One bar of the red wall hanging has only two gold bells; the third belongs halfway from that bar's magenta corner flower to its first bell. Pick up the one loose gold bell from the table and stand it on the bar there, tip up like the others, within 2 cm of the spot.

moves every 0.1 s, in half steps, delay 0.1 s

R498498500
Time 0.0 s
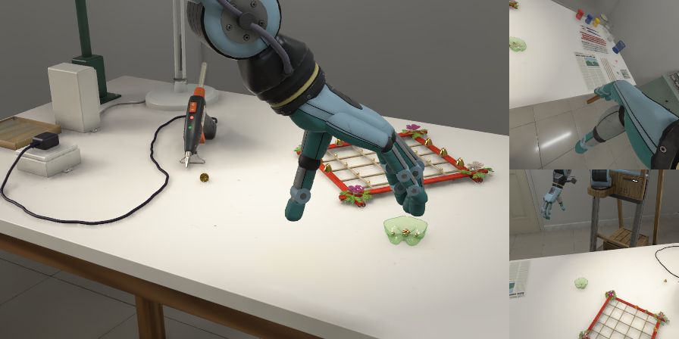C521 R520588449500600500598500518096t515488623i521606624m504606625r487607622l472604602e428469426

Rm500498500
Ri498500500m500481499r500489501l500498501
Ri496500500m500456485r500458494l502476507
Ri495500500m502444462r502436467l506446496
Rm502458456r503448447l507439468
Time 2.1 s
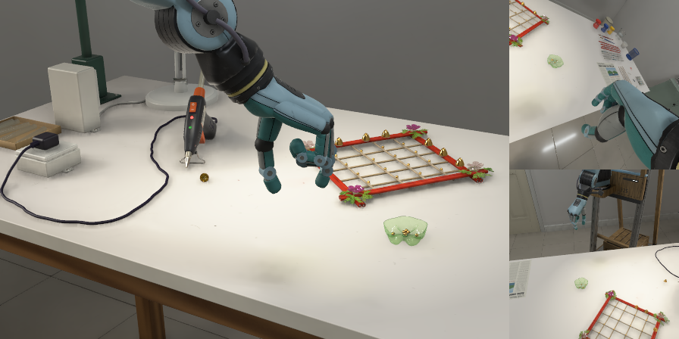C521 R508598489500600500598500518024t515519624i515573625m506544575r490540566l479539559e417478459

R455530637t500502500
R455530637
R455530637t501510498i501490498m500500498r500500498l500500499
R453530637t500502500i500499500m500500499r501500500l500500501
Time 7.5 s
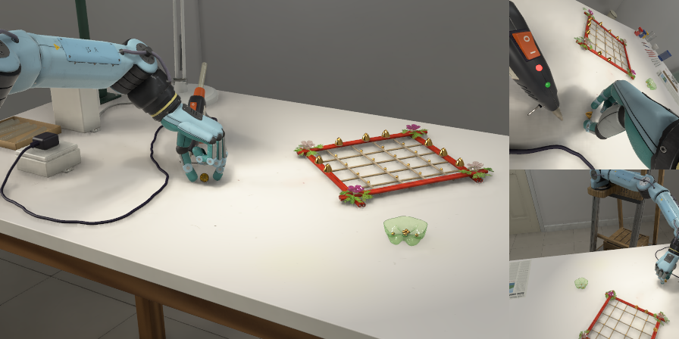C521 R471641603500600499600500501012t515528624i515566625m506544574r490540566l478539560e405567515

Rt500504500i500495500
Rt500504500i501495500
Rt500504500i500495500
Rt500505500i501494500
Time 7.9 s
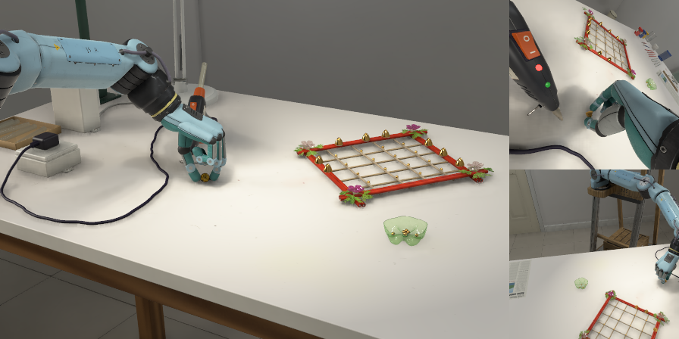C521 R471641603500600499600500501005t515532625i516561626m506544574r490540566l478539560e405567515

Rt500502499i500497499m500500499r500500499l500500499
Rt500502499m500500498r500500498l500501498
R498498498m500500497r500500497
Rl501500498
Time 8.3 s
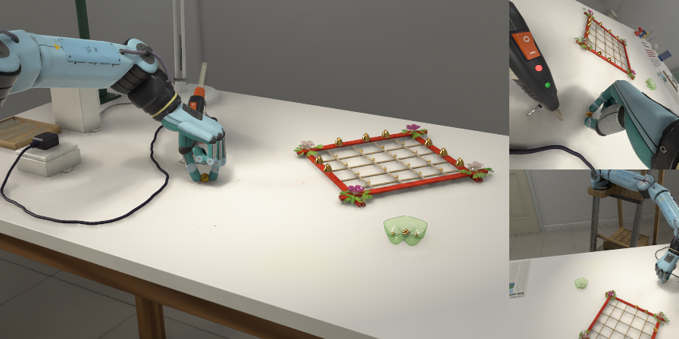C521 R471641603500600499600500501005t515532625i516559626m506544573r490540565l478539559e405567515

hold
hold
R498488498
R500480498502500500500
R510472495508494501500
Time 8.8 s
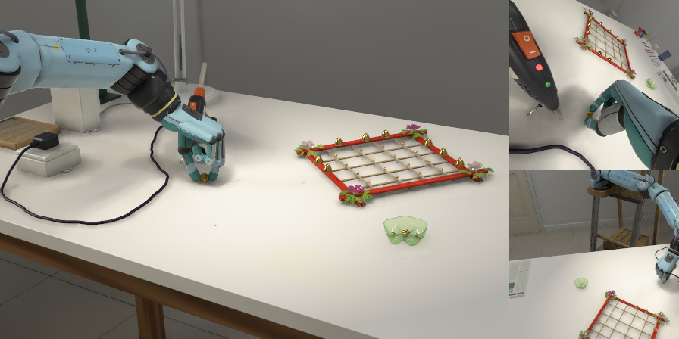C521 R471641603500600499600500501005t515532624i516560625m506544571r490540563l479539557e405567515

R525466492516488501500
R547460486526482502500
R572460478534476503500
R595462471540472505500
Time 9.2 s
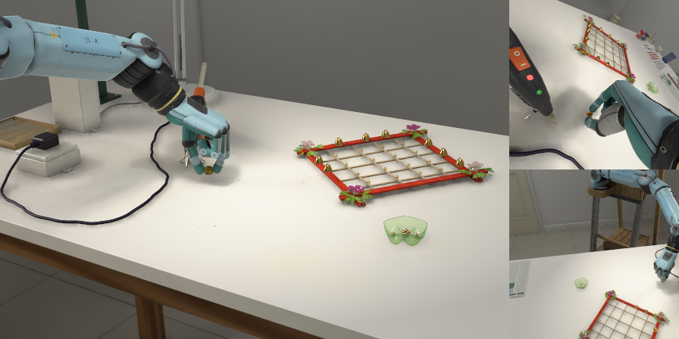C521 R474637603499600506600500506005t515532624i516560625m506544571r490540563l479539557e402559514

R609470468542470505500
R619476467544470507500
R623484467543470509500
R621488469541470511500
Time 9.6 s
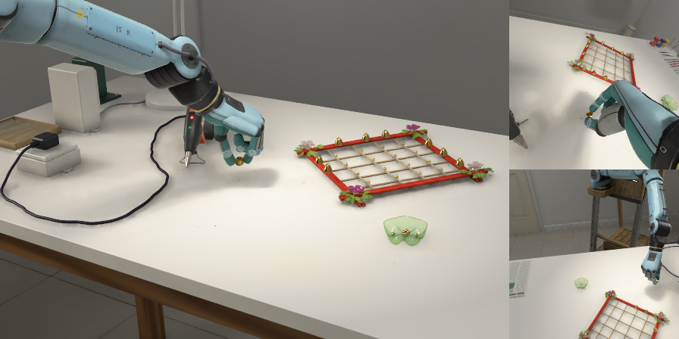C521 R492632599492596528597501523005t515532624i516559625m506544571r490540563l479539557e417539509

R614490473539472511500
R608490476537474511500
R606490478535474513500
R606494480535474515500
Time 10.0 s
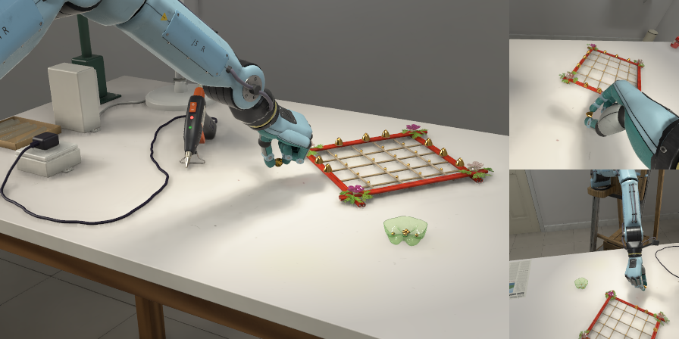C521 R508633595481588544593501538005t515532624i516560625m506544571r490540563l479539557e452535493

R608500480537472517500
R610506478539472519500
R598510478537476517500e640656380
R582510478531482514500
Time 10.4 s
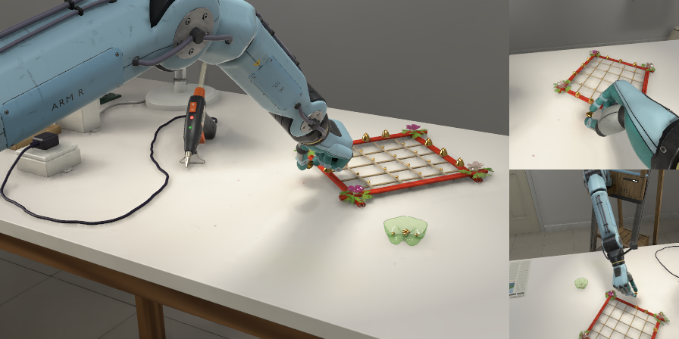C521 R520634594468579553587502550005t515532624i516559625m506544571r490540563l479539557e475547478

R554508482521488512500
R529506488
hold
Rt501503499m500500499r500501499l500501499
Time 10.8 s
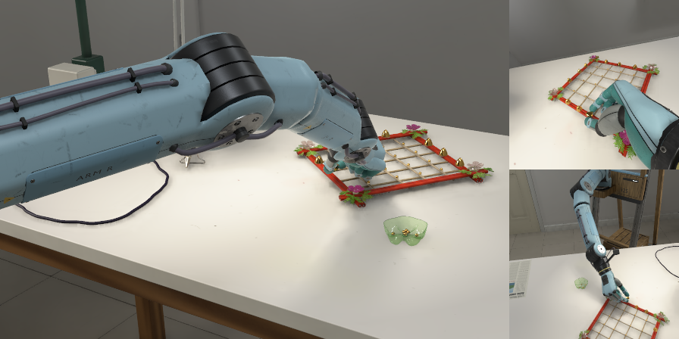C521 R530635592459569559582500557005t515532624i516559625m506544571r490540563l479539557e486564467

R500498498502500500500
hold
hold
R498508498
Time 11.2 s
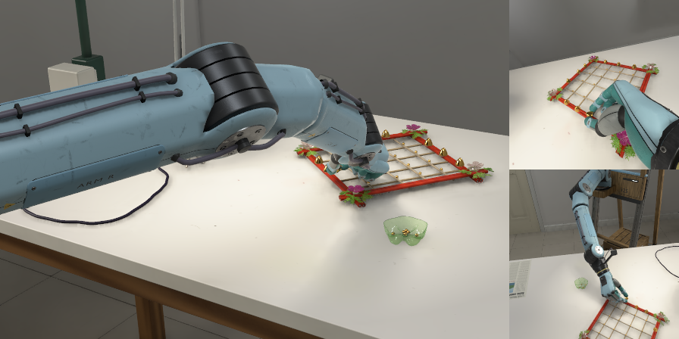C521 R531635591458568560582500557004t515532624i516560625m506544571r490541562l479540556e487565467

R500518498t500502500
R500520498i500499500l500499501
R500516498t500501500r500500501
R500508496m500500501
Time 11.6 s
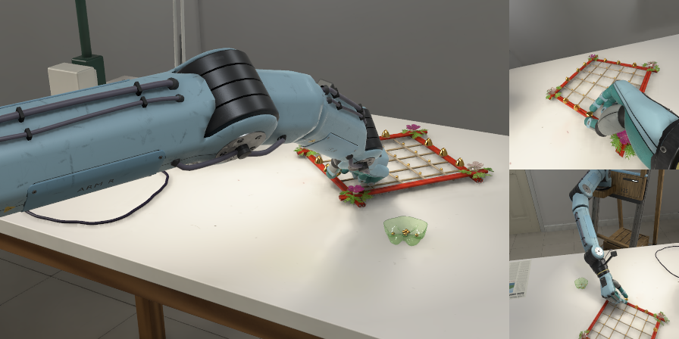C521 R531638591458568560582500557005t515532625i516560626m506544571r490541562l479540556e487567467

R500504494
R500502494496500498500
R500500494492500495500
R498500494489500491500r500500501
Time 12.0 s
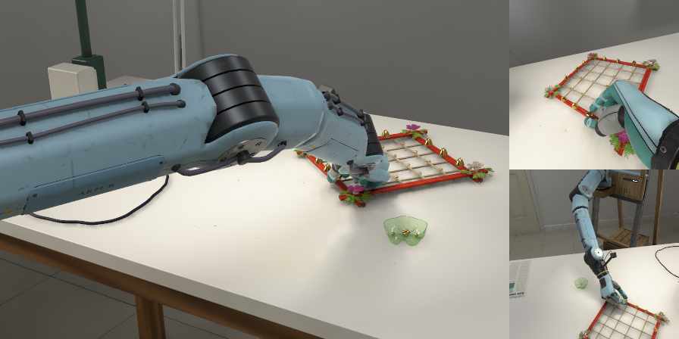C521 R531639591458568560582500557005t515532625i515560626m506544572r490541563l478539557e487568467

R498498494485500489500
R498498494481500486500
R500498494481500486500
R502496496485500489500t500503499i500498499
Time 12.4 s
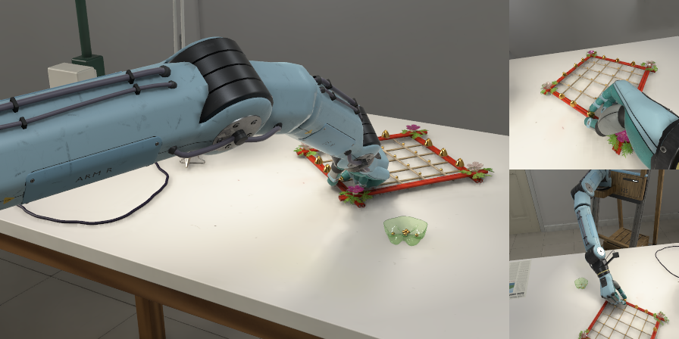C521 R531640590461574554582500558005t515532625i515560626m506544572r490541564l478539557e485563469

hold
hold
Rt500502500
hold
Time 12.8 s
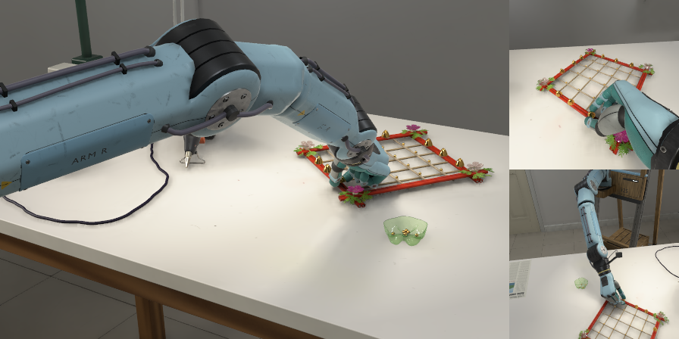C521 R532640589465579550582500558004t515533624i516560625m506544572r490541564l478539557e482560473

hold
hold
hold
R496496500
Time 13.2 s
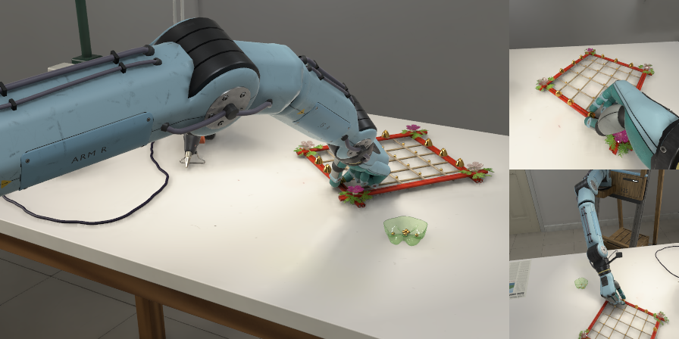C521 R532640589465580549582500558004t515533625i516560625m506544572r490541564l478539557e482560473

hold
hold
hold
hold
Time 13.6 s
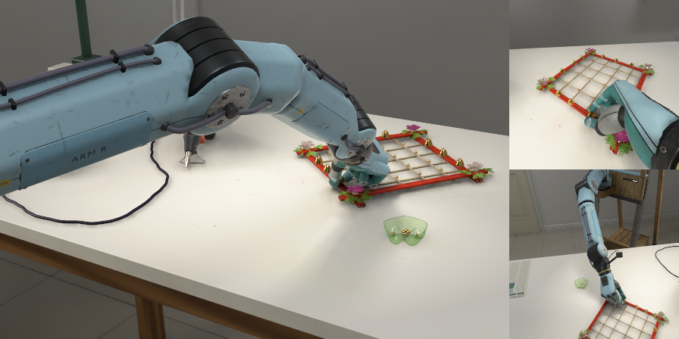C521 R532640589465580549582500558004t515533625i516560625m506544572r490541564l478539557e482560473

R498496500t500501500i500499500
Rt500499500i500499500
Ri500501500
Rt500499500
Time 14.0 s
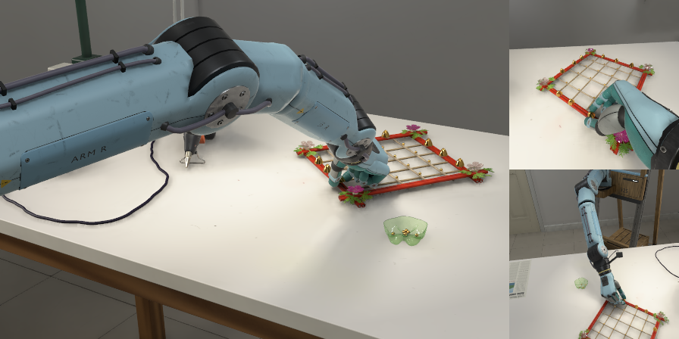C521 R532640589465580549582500558006t515532625i516560626m506544572r490541564l478539557e482560473

Rt500499500i500502500
Rt500499500
Rt500495500i499505500
Ri499505500m500500501r500500501l500500501
